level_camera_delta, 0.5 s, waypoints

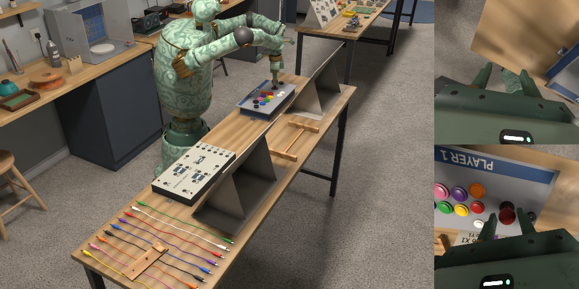R 263 935 1960, 2 100 1, 14 -1 99, 44. L 301 943 2198, -1 100 0, -24 0 -97, 60. Base. Camera 1035, -3 56 83, 100 5 0

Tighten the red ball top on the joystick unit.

R500501500499439500480 L500500500499500500500 B500500500
